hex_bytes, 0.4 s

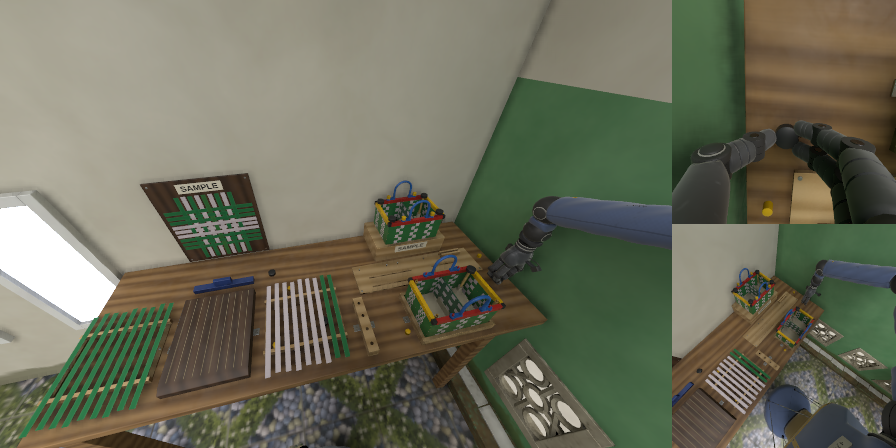R 698 792 583, -1 100 0, -98 -1 -21, 21, tips 0 -22 176, 15 22 178, -15 22 179. Base. Camera 827, 0 65 76, 100 1 0

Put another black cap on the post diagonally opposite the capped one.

7FC804793800800800F4F800800800800800800800800800800800800
